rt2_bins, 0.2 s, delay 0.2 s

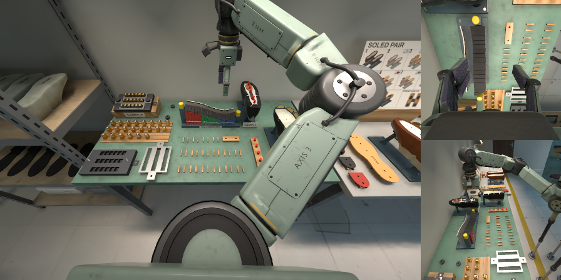R 756 -44 250, 0 0 -100, -100 -3 0, 80. Base. Head 1 50. Camera 232 2 543, 64 1 -77, 2 -100 0

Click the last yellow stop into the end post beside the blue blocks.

0 128 128 128 128 128 128 84 128 128 128 128 128
